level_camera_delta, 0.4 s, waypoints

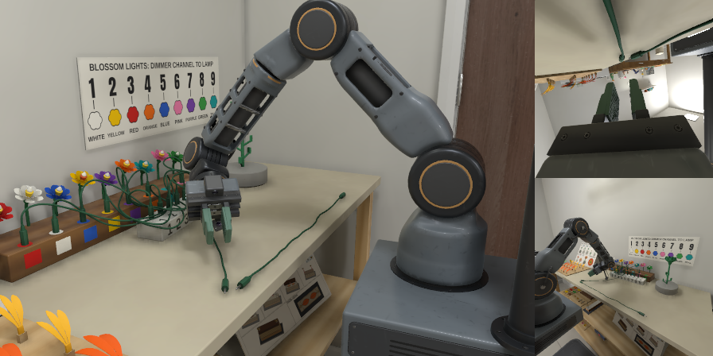R -84 297 759, 21 52 -83, 97 -1 24, 20. Base. Camera 366, 0 25 97, 100 0 0

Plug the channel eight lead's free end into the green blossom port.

R501515489493505499500
